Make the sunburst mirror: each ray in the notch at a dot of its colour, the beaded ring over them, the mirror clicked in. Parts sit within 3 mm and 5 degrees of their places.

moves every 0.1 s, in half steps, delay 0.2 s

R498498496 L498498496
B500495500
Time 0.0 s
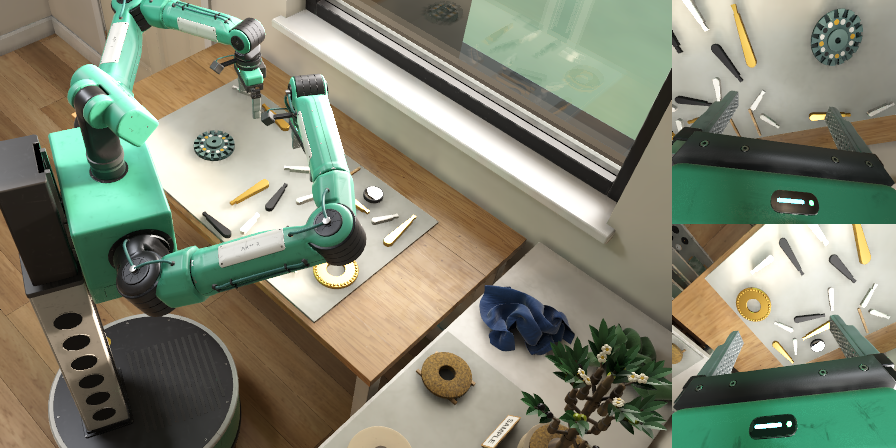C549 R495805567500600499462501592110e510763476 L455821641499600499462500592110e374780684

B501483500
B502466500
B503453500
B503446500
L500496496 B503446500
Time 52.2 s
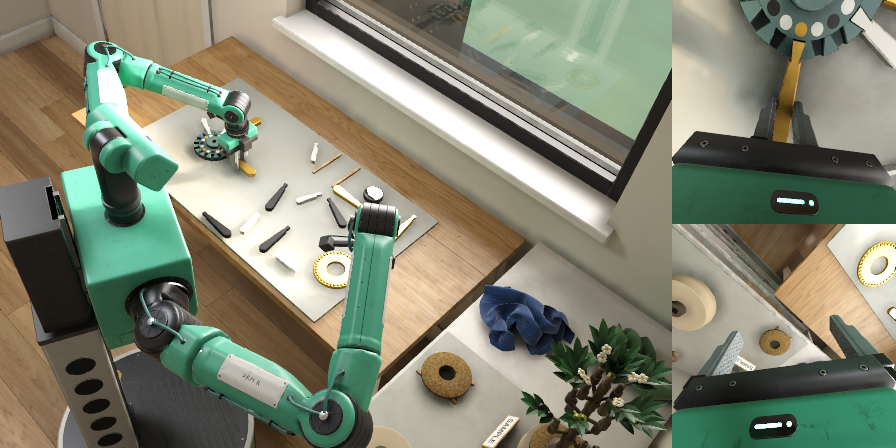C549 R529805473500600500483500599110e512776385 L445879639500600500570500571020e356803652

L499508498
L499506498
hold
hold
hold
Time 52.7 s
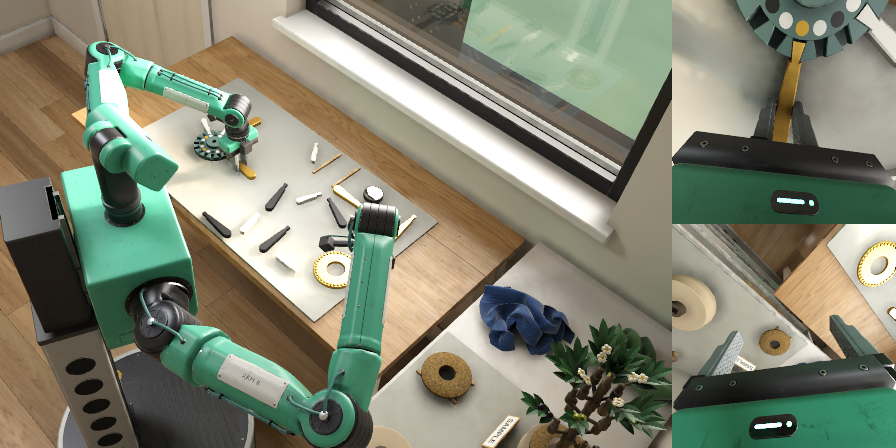C549 R529805473500600500483500599110e512776385 L445881639500600500570500571020e357803652

hold
hold
L497500499
hold
hold
L497500499500500500510
L497500499500500500507
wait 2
L500498500
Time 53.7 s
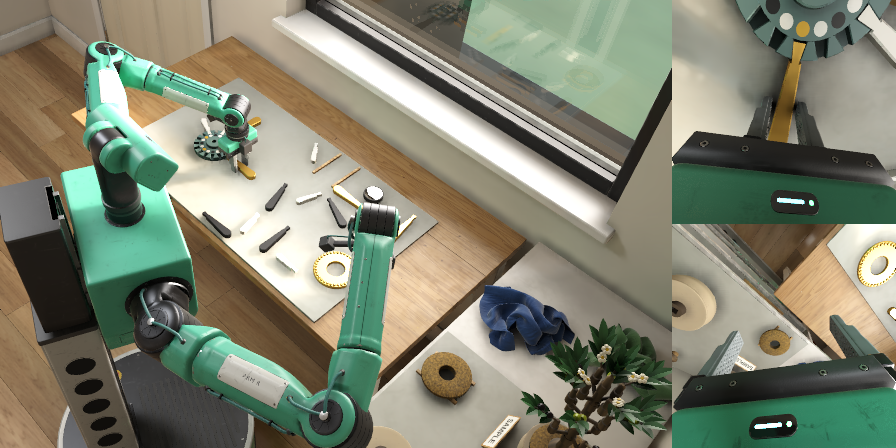C549 R529805473500600500483500599110e512776385 L445882639500600500570500571027e356803652

L500494500
L500486500
L499474498
L499462492502504499500
L502450480502512499500
L508450457500526500500
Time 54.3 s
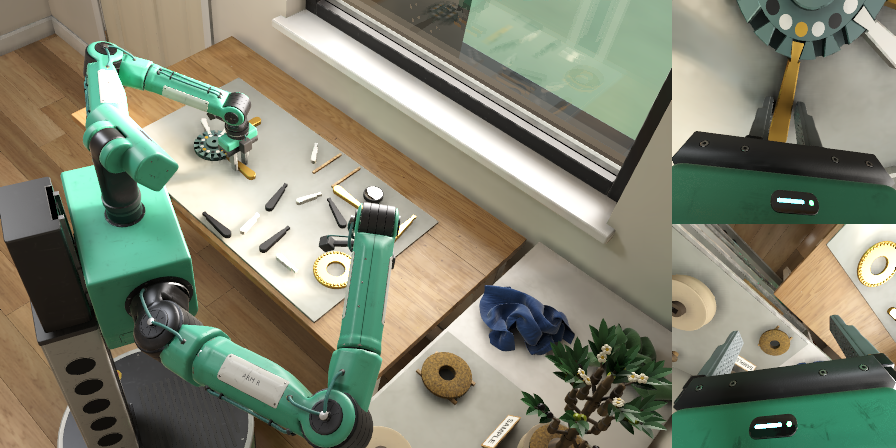C549 R529805473500600500483500599110e512776385 L445879639500600500570500571027e356803652

Re500500500 L514462431500546500500e533490510
L518480407501562502500
L522488390501572502500
L522498381500578500500
L525498378500580500500
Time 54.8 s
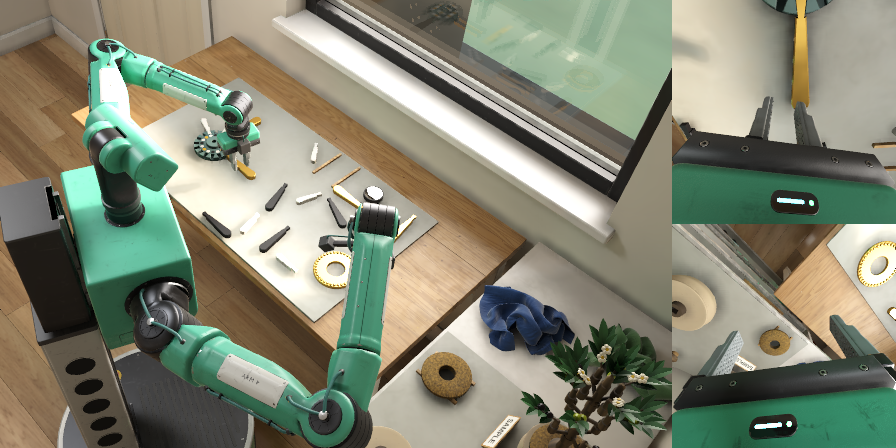C549 R529805473500600500483500599110e512776385 L448869626500600500589499546027e361801654

L525500376500580500500e613488514
L522500381500578500500e621488506
L521506393500570500500e621494497
L516516412498558501500e602502495
L510524439497540499500e573504492
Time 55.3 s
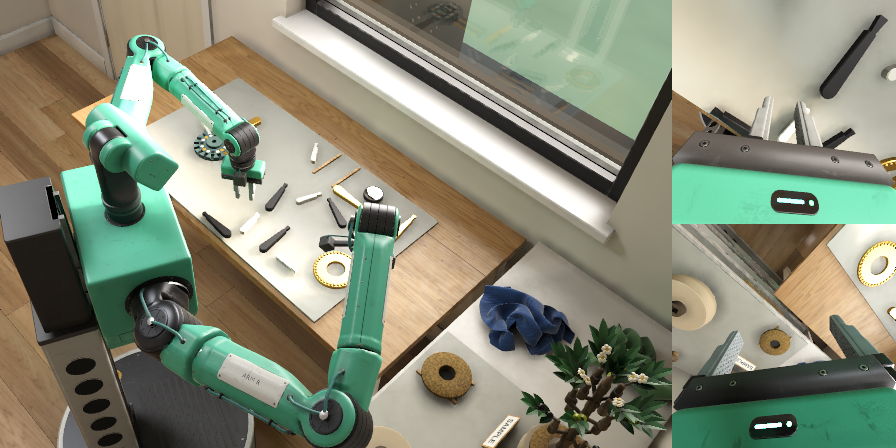C549 R529805473500600500483500599110e512776385 L455870592500600501596500471027e394799656

L505524465497522499500e541508495
L501518487499508498500
L498510496500502500500
hold
hold
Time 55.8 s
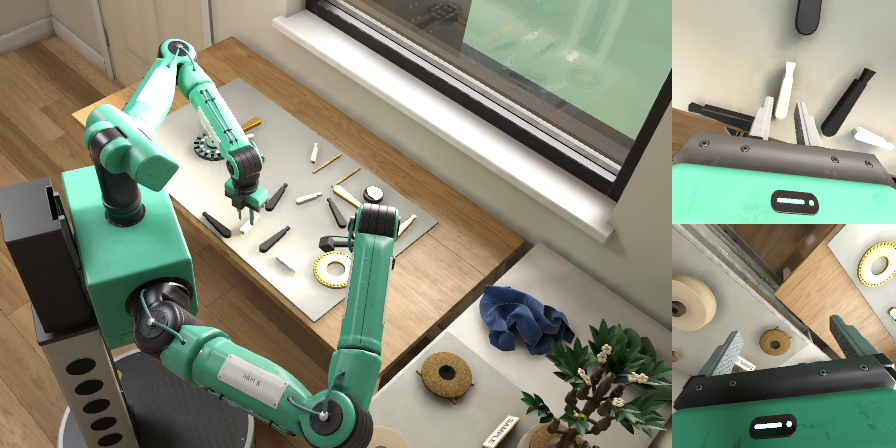C549 R529805473500600500483500599110e512776385 L457875581500600500585500448027e404800655

L498498501
hold
hold
L499498503
hold
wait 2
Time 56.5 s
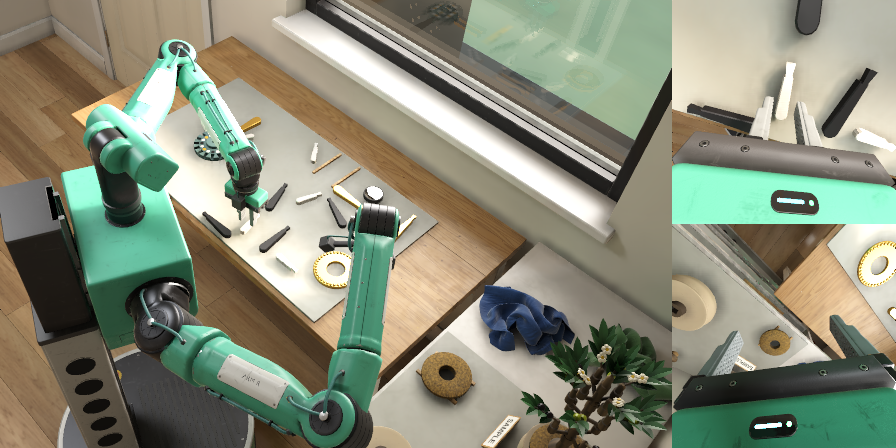C549 R529805473500600500483500599110e512776385 L457875581500600500585500447027e404800655

L498506501500500500497
L499514503500500500497
L499522503
L501524502
L500520500
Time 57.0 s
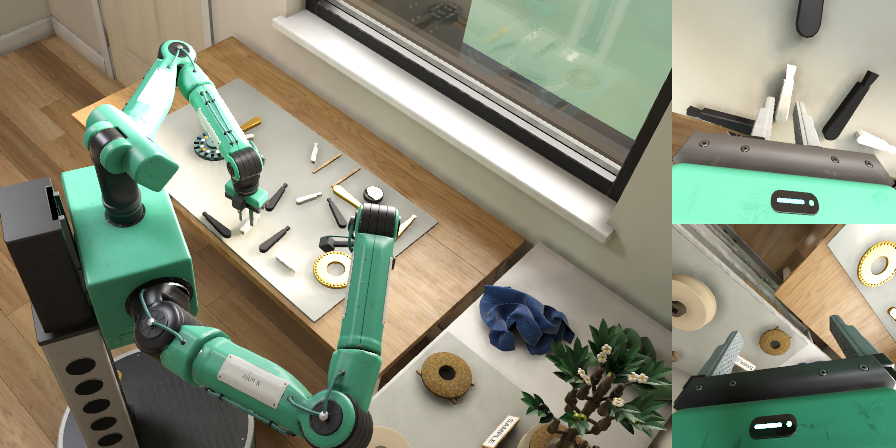C549 R529805473500600500483500599110e512776385 L457877581500600500585500448024e404802655

L499512498
L497506499
hold
hold
hold
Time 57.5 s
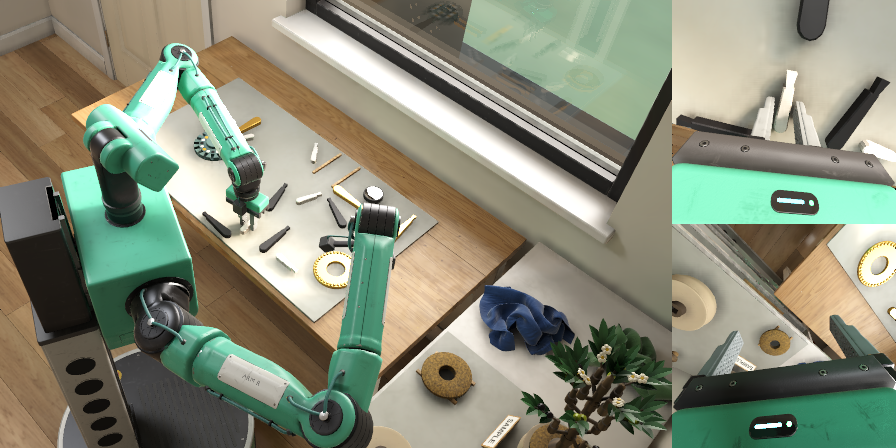C549 R529805473500600500483500599110e512776385 L457881581500600500585500448024e405803654

L499498498500500500485
hold
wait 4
L498496501
L498494501
L497484499
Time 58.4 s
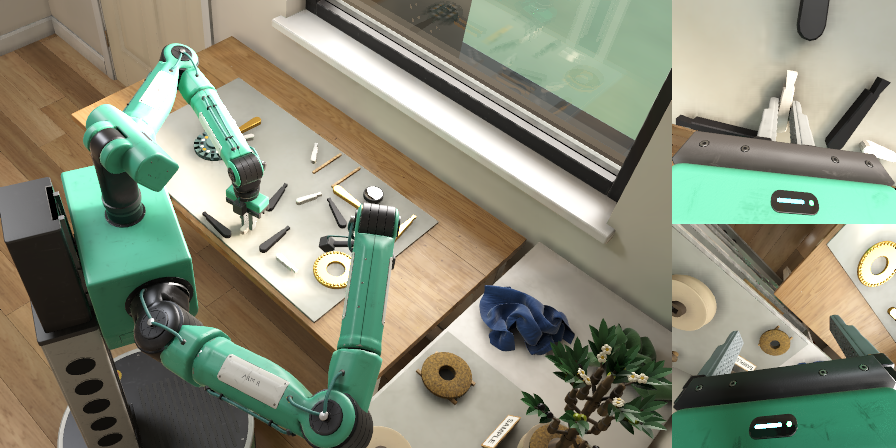C549 R529805473500600500483500599110e512776385 L457881581500600500585500448015e405803654

L497474499
L494462507
L490450522500498500500
L480454544500496500500
L469468568500494500500
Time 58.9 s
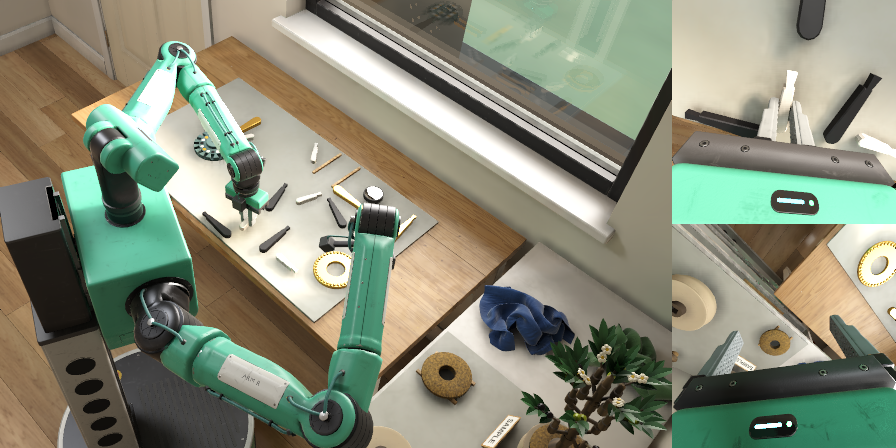C549 R530805473500600500483500599110e512776385 L457875583500600500585500448015e400800655

L455484587500494500500
L445494598502492499500
L437498601502492499500
L431498602502492499500
L427498597501492502500
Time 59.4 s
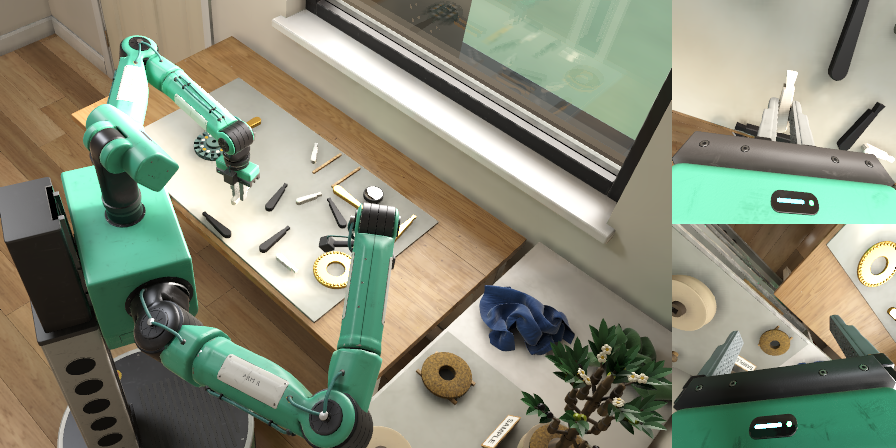C549 R529805473500600500483500599110e512776385 L447869603500600500588499453015e367801655

L423500594501490502500
L420500587503492501500e382518444
L416502582502492499500e389522439
L423512568500492500500e411518445
L434526555501494502500e438508457
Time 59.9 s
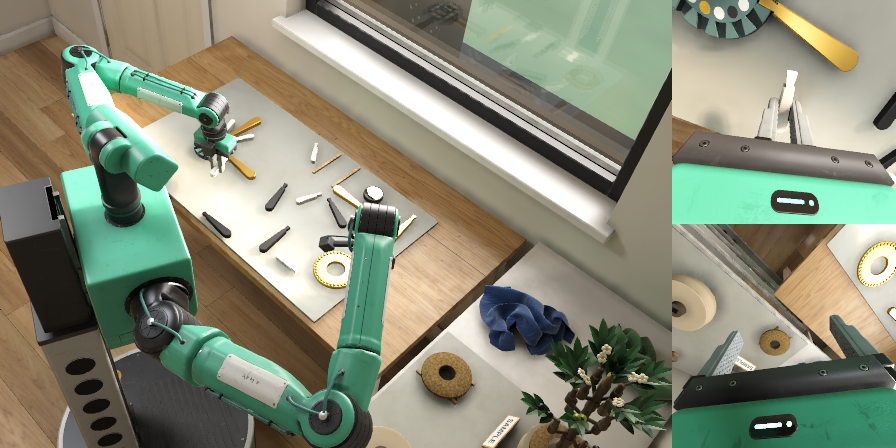C549 R529805473500600500483500599110e512776385 L429869626500600500591500459015e339804646

L458532534
L479528518
L492518506500498500500
hold
L499500498
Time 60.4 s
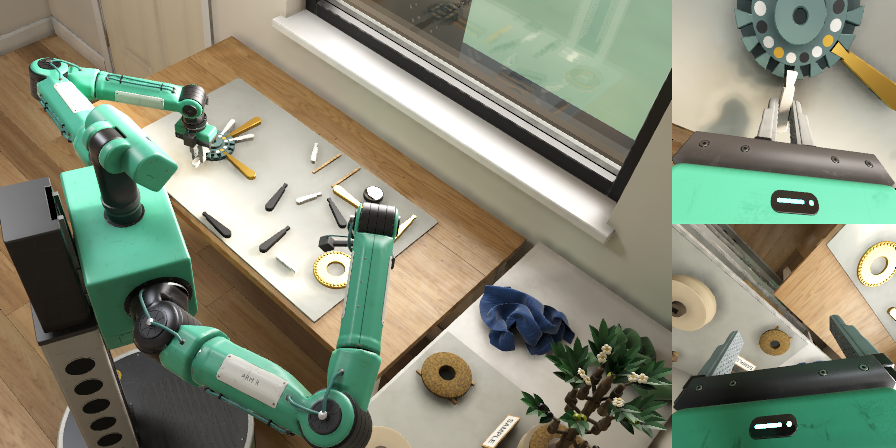C549 R529805473500600500483500599110e512776385 L415876639500600500593500462015e324806636

hold
hold
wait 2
L498498496
L500498496
hold
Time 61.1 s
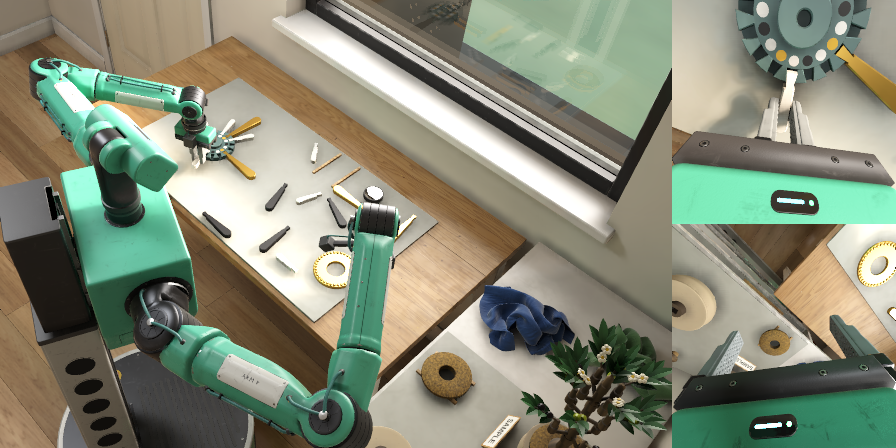C549 R529805473500600500483500599110e512776385 L415877639500600500593500463015e324806636

L499498498
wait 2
L499502498
L499508498
L499510498
L499510498
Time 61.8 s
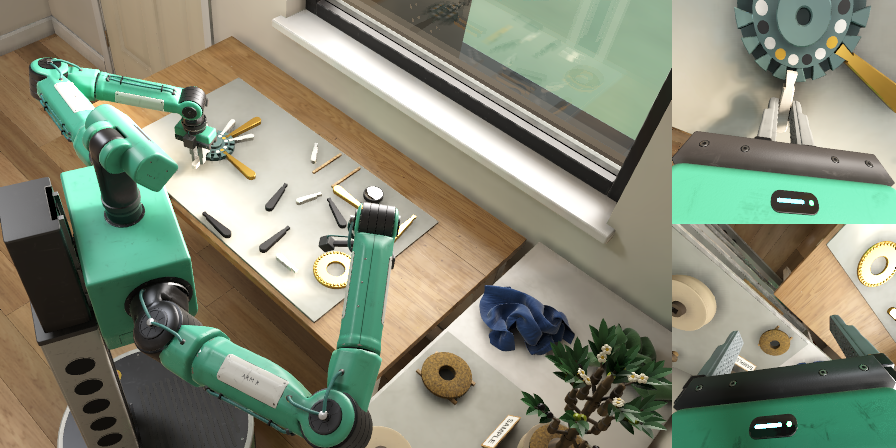C549 R529805473500600500483500599110e512776385 L415877639500600500593500463015e324806636

L499510498
L497510499
L497510499
L499510498
hold
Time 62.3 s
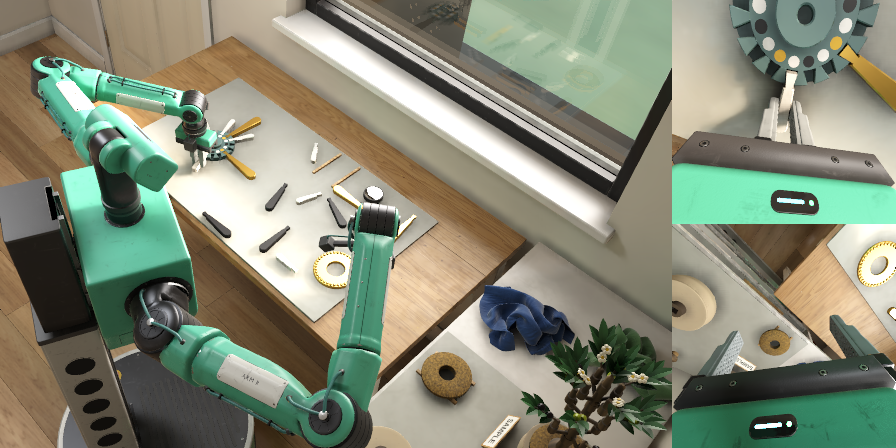C549 R529805473500600500483500599110e512776385 L415880638500600499593500463015e325805637

hold
L499498498
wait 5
L499498498500500500510
hold
hold
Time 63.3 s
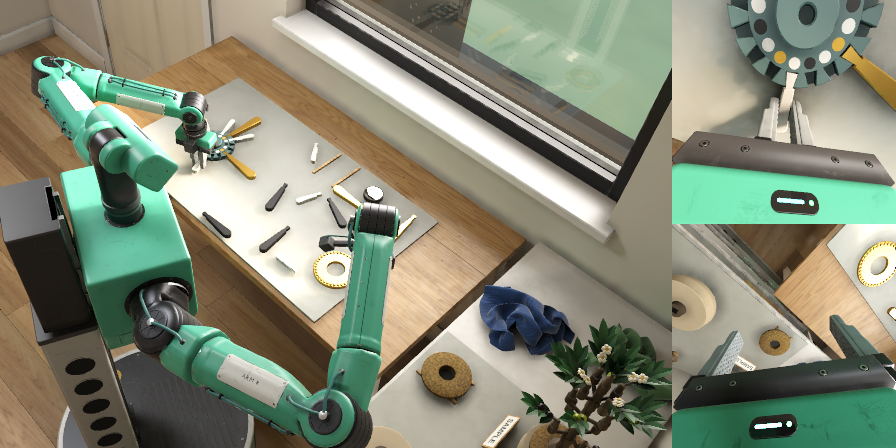C549 R529805473500600500483500599110e512776385 L415881639500600500593500463015e325805637

hold
L499496498
L499492498
L499484498
L499472498
L505460496502502499500
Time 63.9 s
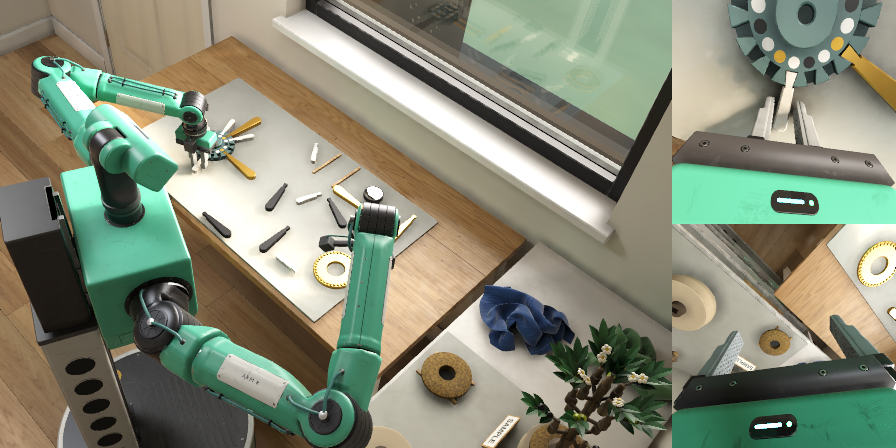C549 R529805473500600500483500599110e512776385 L416880638500600499593500463025e325805637

L520450491502506499500
L542454482500512500500
L571468473500518500500
L594484466500524500500
L609494459500528500500
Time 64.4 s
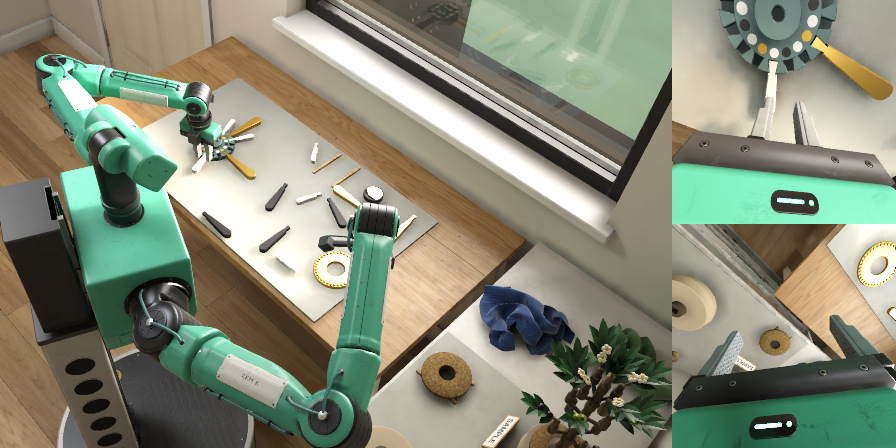C549 R529805473500600500483500599110e512776385 L422870636500600500591500458025e328805639

L615498454500530500500
L617498453500530500500
L616496456500530500500e645482537
Re500496500 L616498456499530498500e644480525
L616498456499530498500e645484513
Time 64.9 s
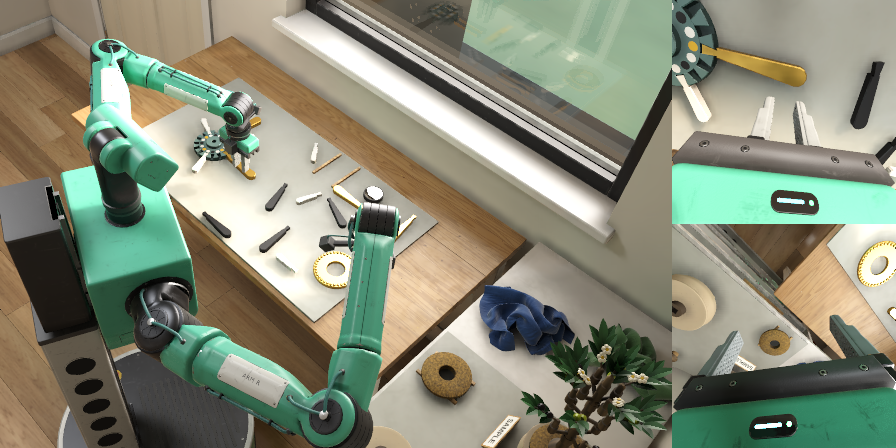C549 R529805473500600500483500599110e512776385 L454869624499600500575500434025e368801655

L616498456502530499500e639488503
L613498455502530499500
L612498458499528498500
L599502461499526498500
L577518471499520498500
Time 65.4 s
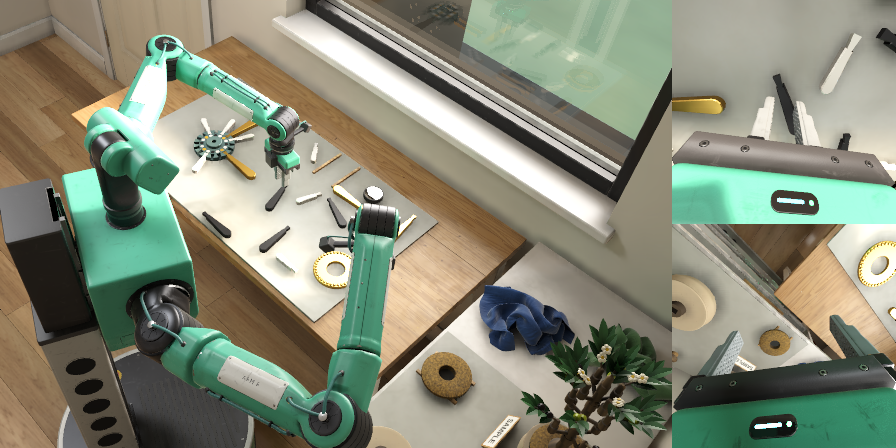C549 R530805473500600500483500599110e512777385 L484869612500600500555500416025e403797655

L550526480499514498500
L525524491
L507516497502502499500
hold
hold
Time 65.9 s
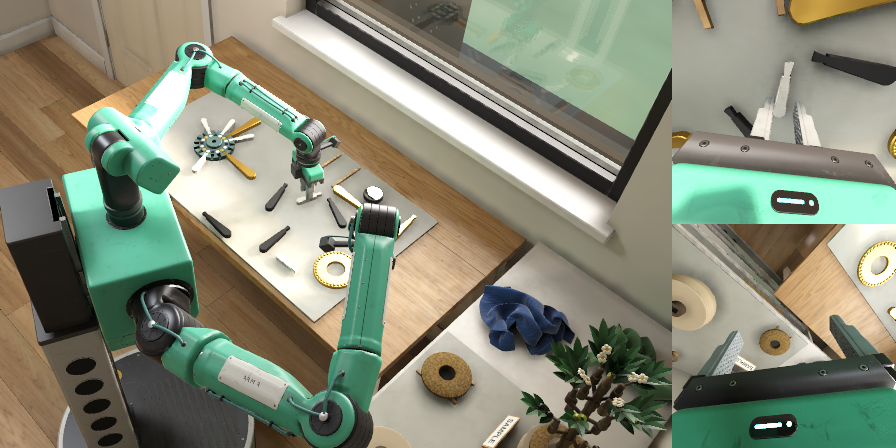C549 R530805473500600500483500599110e512777385 L497874608500600499545500411025e417799651

hold
hold
hold
L496500502
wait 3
L499506503
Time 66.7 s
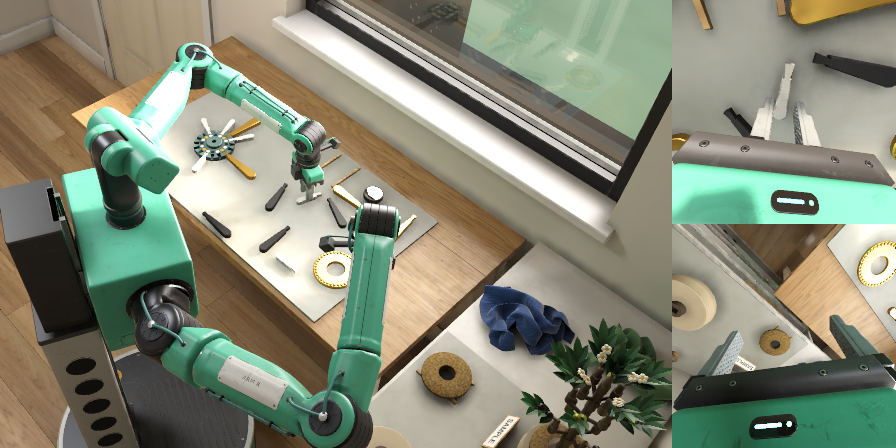C549 R529805473500600500483500599110e512777385 L496875608500600500545500411025e417800651

L500514504500502500500
L500522504
L501524502
L500520500
L499514498
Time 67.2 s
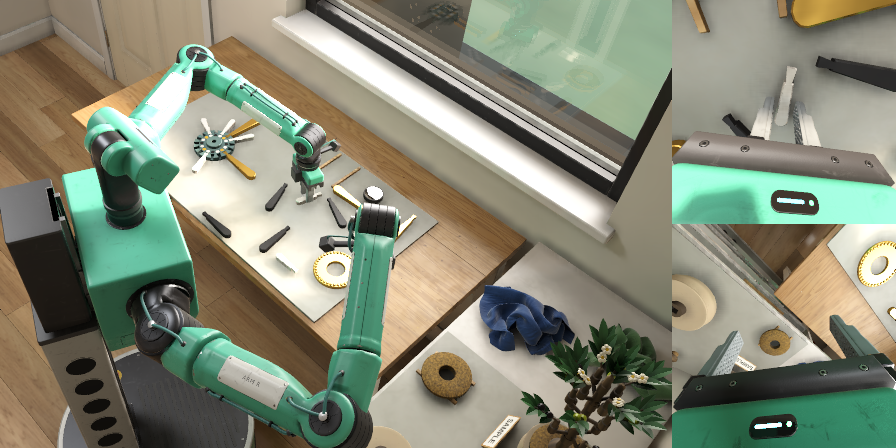C549 R529805473500600500483500599110e512777385 L497879609500600500544500410025e417801651

L497506499
hold
hold
hold
L500498500499500498485
hold
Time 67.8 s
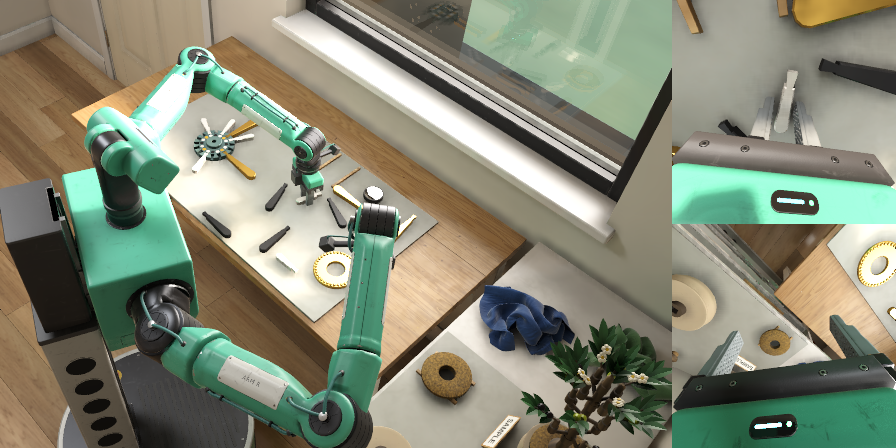C549 R529805473500600500483500599110e512777385 L497881609500600500544500410025e418803651

L497498499500500500500
hold
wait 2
L500498500500500500490
hold
hold
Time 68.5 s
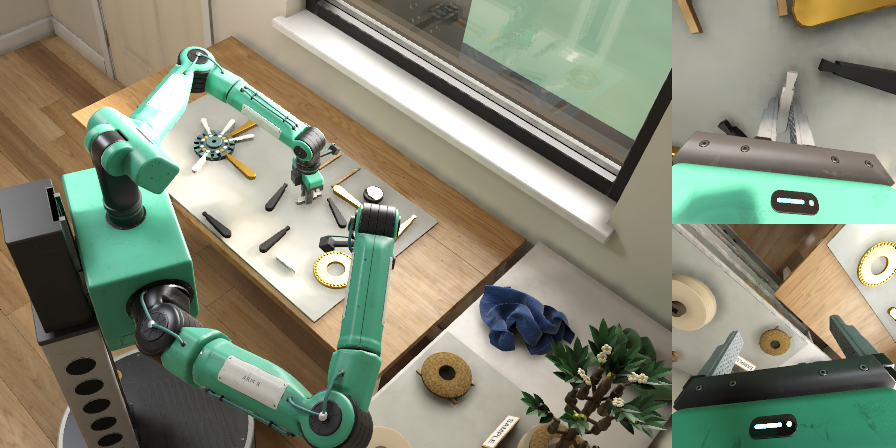C549 R529805473500600500483500599110e512777385 L497881609500600500544500410015e417803651

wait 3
L497496499
L497492499
L497484499
L497474499
L491460504500496500500
L478450510500486500500
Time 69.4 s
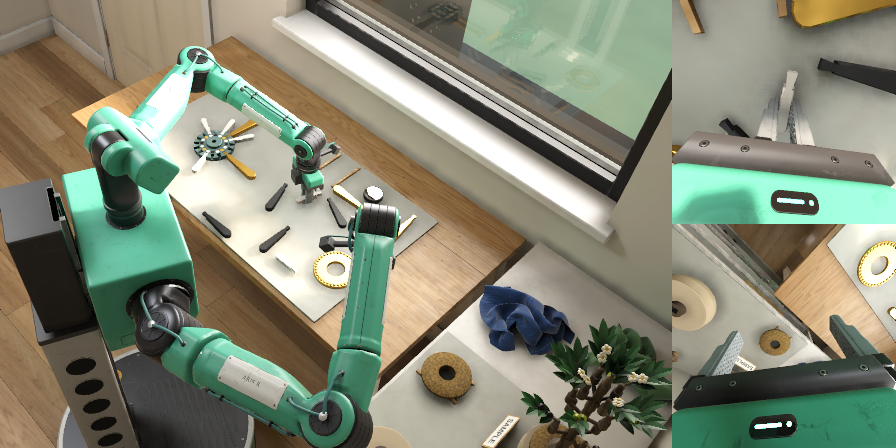C549 R529805473500600500483500599110e512777385 L497880609500600500544500410015e417802651

L456452519500472500500
L432468530500456500500e428484516
L412484538500442500500e408492518
L397494545498432501500
L390498548498428501500
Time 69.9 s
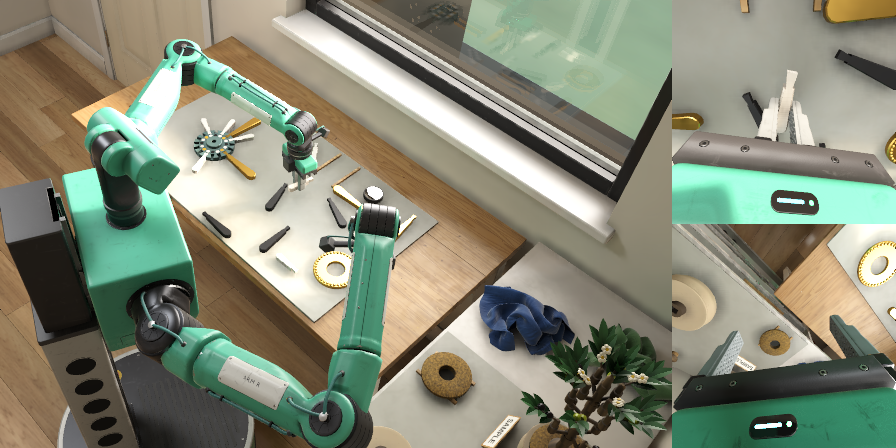C549 R529805473500600500483500599110e512777385 L486870614501600500565500424015e401798655

L386502549500424500500
L391498550501424502500
L390498548499426503500
L392500547500428500500
L394502546500430500500
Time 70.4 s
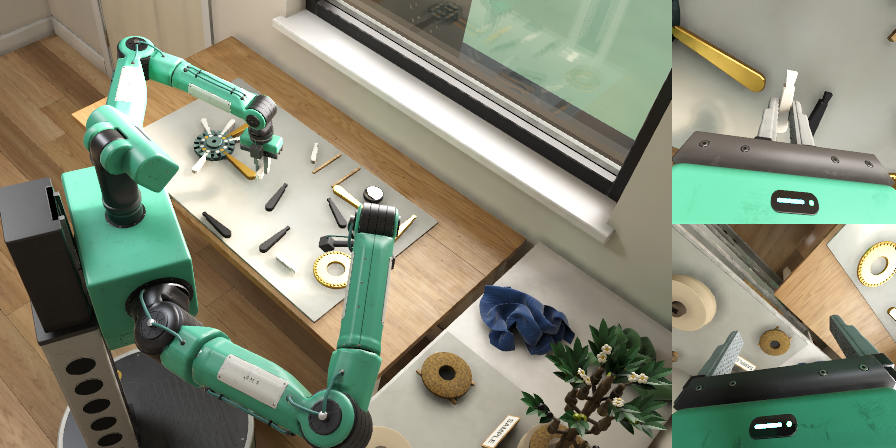C549 R529805473500600500483500599110e512776385 L458869627500600500598500480015e367801655

L406512541500438500500e397518464
L427526532500450500500e425516467
L450534522501466502500e454510479
L474528511501482502500e482504488
L490518502
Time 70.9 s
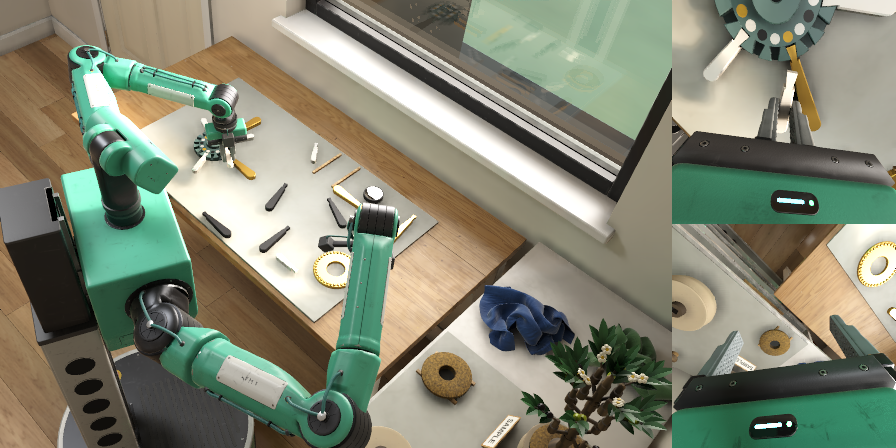C549 R529805473500600500483500599110e512777386 L435873638501600500594499535015e343805647

hold
L497500499500500500500
hold
hold
L499500498
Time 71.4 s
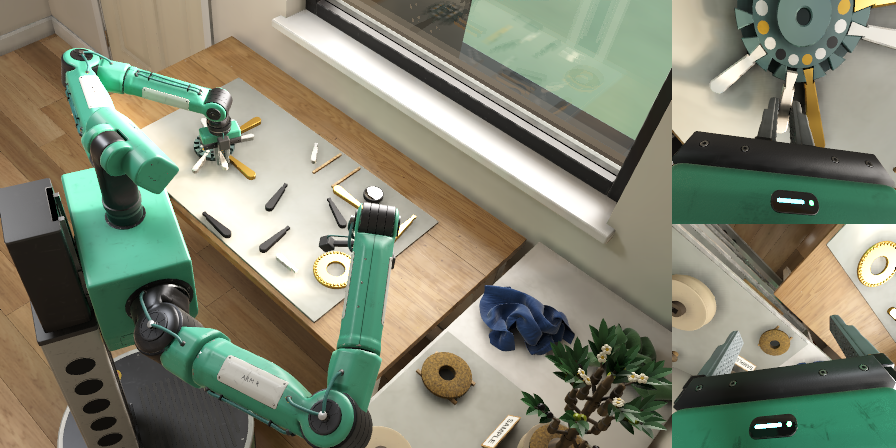C549 R529805473500600500483500599110e512777386 L433877639500600500592500539015e342805647

L499506498
L499510498
L499510498
L499510498
L499510498
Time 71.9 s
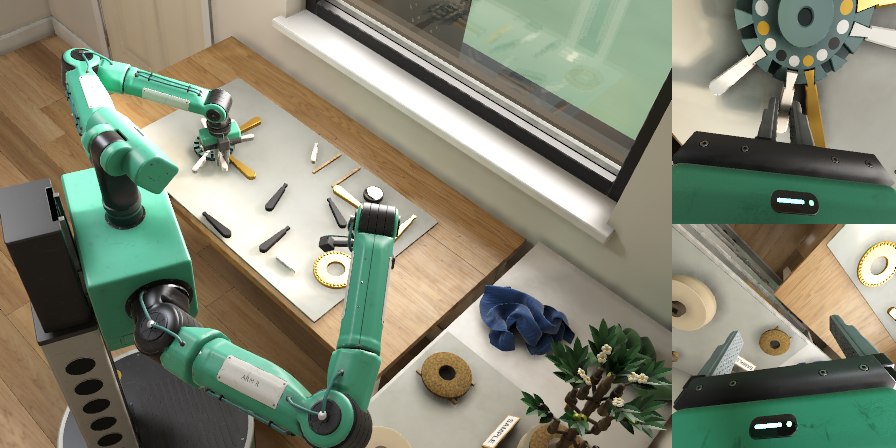C549 R529805473500600500483500599110e512777386 L433878639500600500592500539015e342805647

L500510500
L500508500
L499506498
hold
L497502499
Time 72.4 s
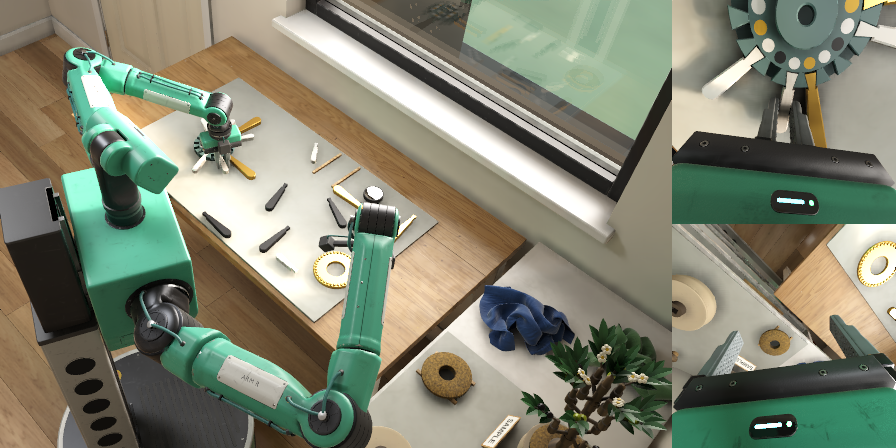C549 R529805473500600500483500599110e512777386 L433881639500600500592500539015e343805647

hold
hold
L499498498
hold
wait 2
L497498499500500500513
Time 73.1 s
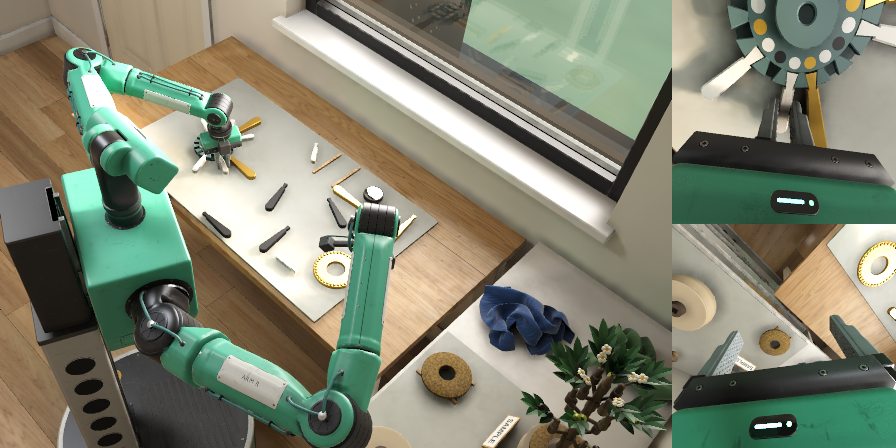C549 R529805473500600500483500599110e512777386 L433881639500600500592500539015e343805647

hold
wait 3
L499496498
L499492498
L499480498
L501466497
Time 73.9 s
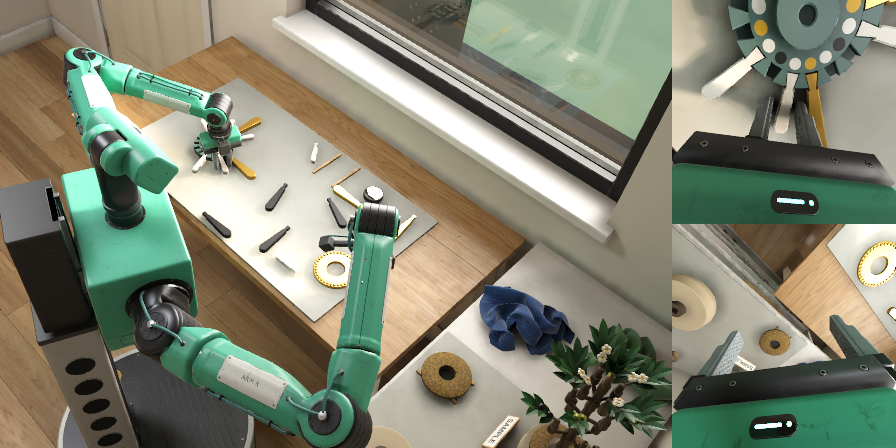C549 R529805473500600500483500599110e512777386 L433881639500600500592500539028e343805647

L512452488500506500500
L529448476500516500500
L553460457500532500500
L577474440500546500500
L596488425500558500500
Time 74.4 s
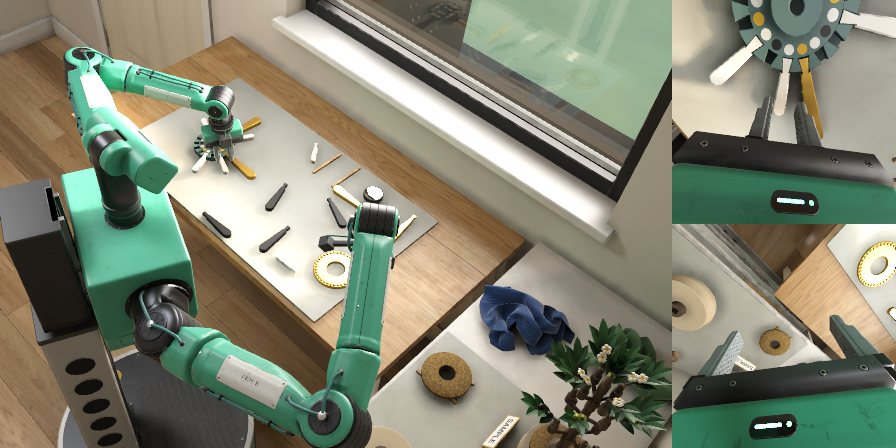C549 R529805473500600500483500599110e512777386 L437871636500600500595500532028e348804650

L606496419500564500500e646482535
L606500419500562500500e648478525
L601500421502560499500
L581510436502548499500
L561520450499538498500
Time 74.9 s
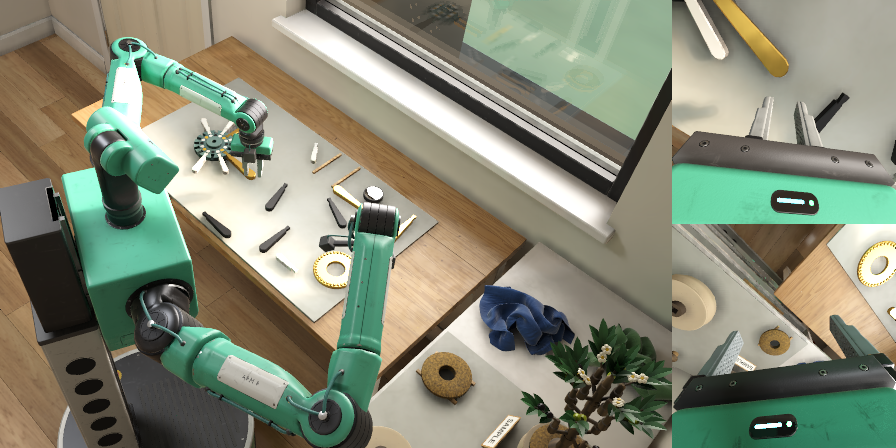C549 R530805473500600500483500599110e512777386 L463870616500600500598500480028e384800656

L534526472497522499500
L512520488499510498500
L503510497
hold
hold
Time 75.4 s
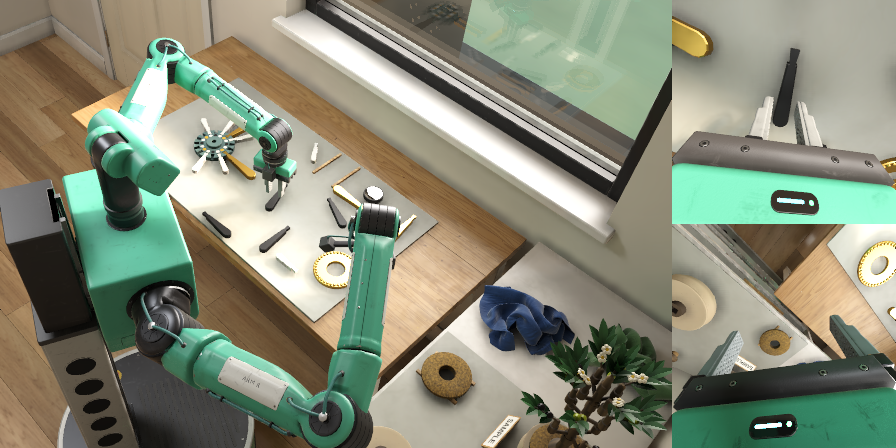C549 R529805473500600500483500599110e512777386 L474875607500600500590500457028e397800656

L498500501
hold
hold
L498506501
L499514503
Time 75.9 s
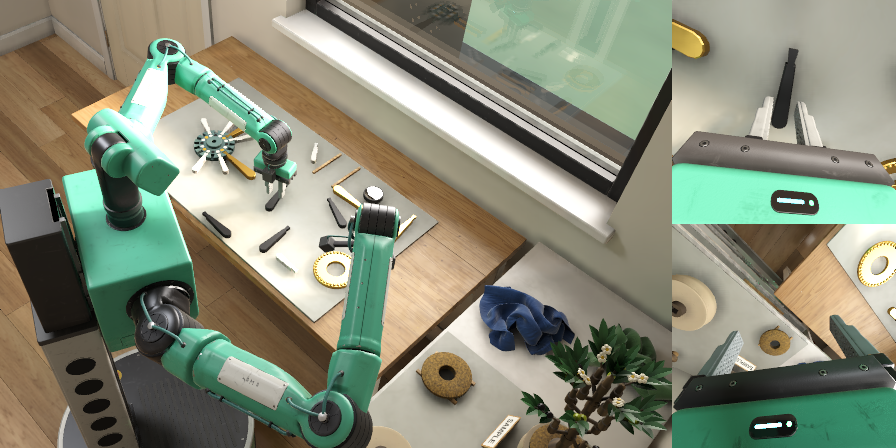C549 R529805473500600500483500599110e512777386 L474875607500600500590500457028e397801656

L500522504
L501526502
L500522500
L497514499
hold
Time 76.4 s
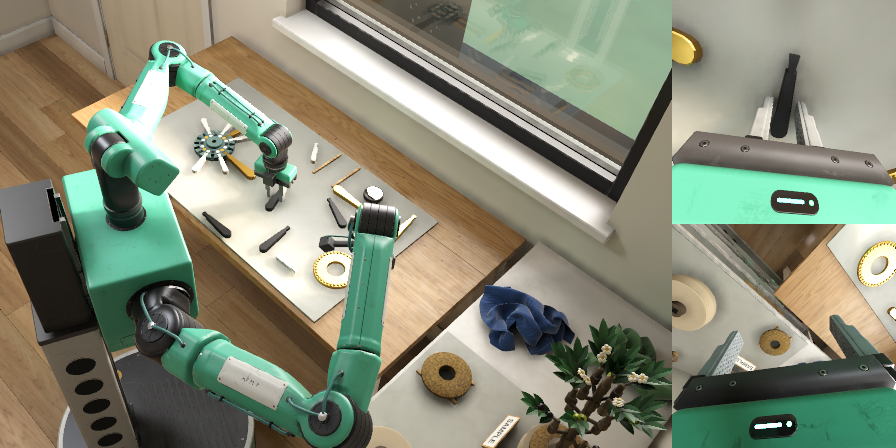C549 R529805473500600500483500599110e512777386 L474881608500600500590500457028e398803656

hold
hold
L500498500500500500485
hold
hold
hold
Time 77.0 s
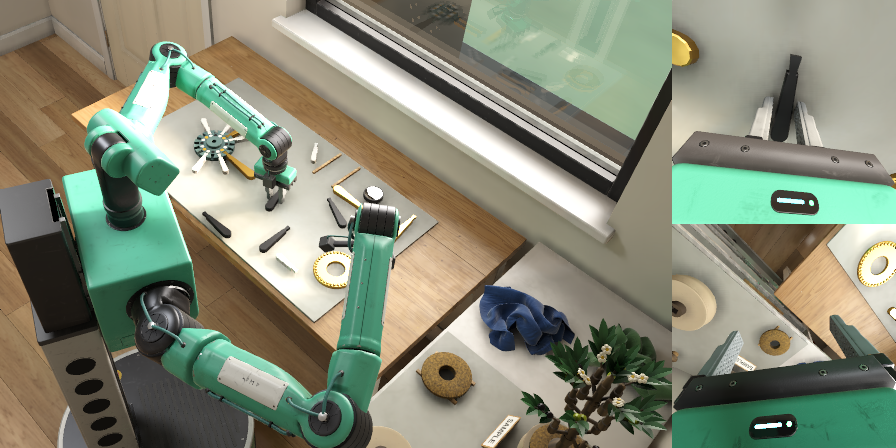C549 R529805473500600500483500599110e512777386 L474881608500600500590500457019e398803656

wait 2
L497496499500500500490
L497494499
L497484499
L499472498
L492460501500498500500
L480450509500494500500
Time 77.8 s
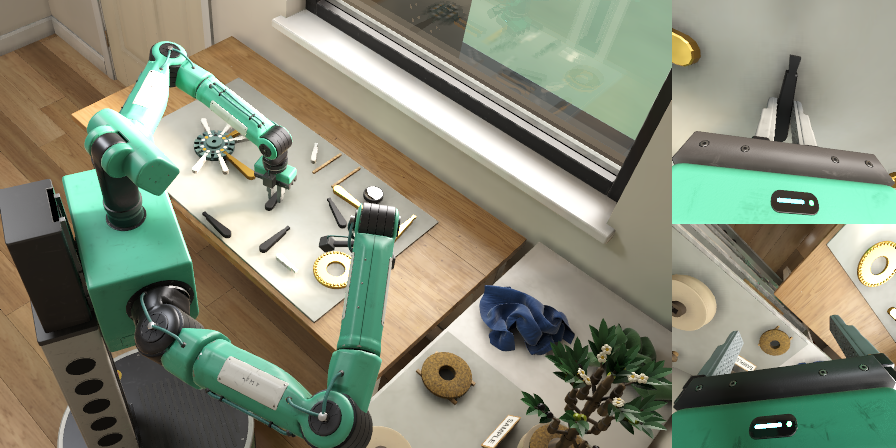C549 R529805473500600500483500599110e512777386 L474879608500600500590500457018e398802656

L458452518500490500500
L435466531500484500500
L415484539500478500500
L403494547500474500500
L393498551500474500500
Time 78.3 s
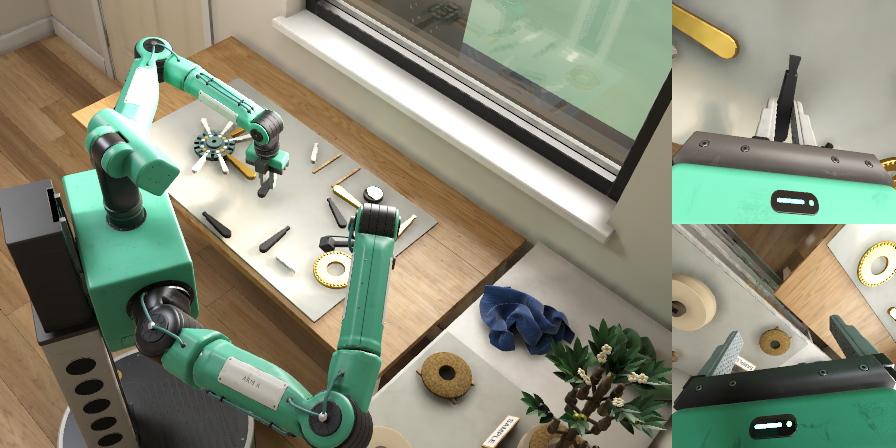C549 R529805473500600500483500599110e512777386 L464869613501600500594499465018e380801656

L393498551501474502500
L395500550501472502500
L399502548501474502500
L409512542500478500500e397520449
L429526533500482500500
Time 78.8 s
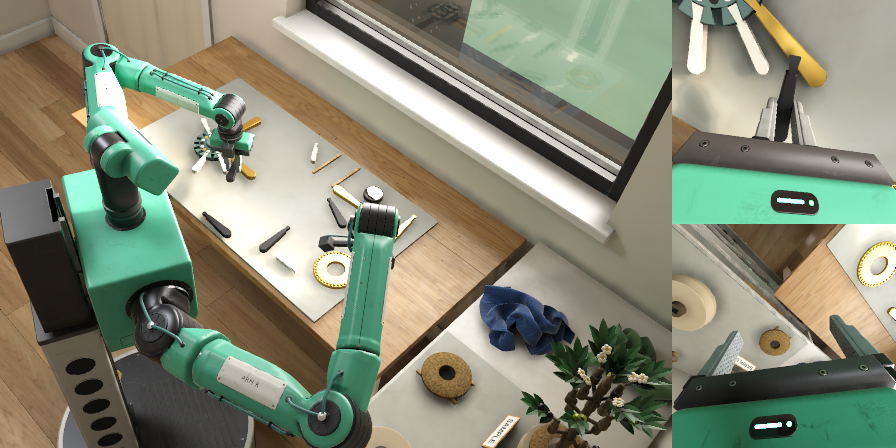C549 R529805473500600500483500599110e512777386 L438869626500600500599500489018e345805648

L455532522500488500500
L476528510501494502500
L490518502
L497506499
hold
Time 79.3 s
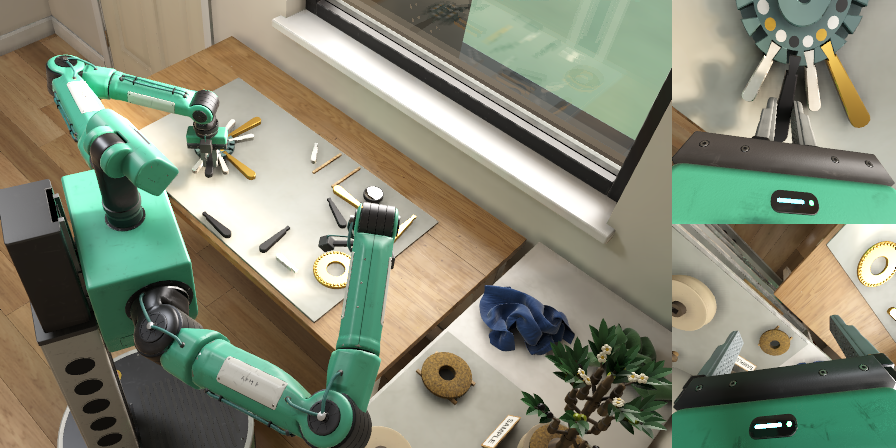C549 R529805473500600500483500599110e512777386 L424876633500600500600500501018e333808642

hold
hold
hold
L501498497
hold
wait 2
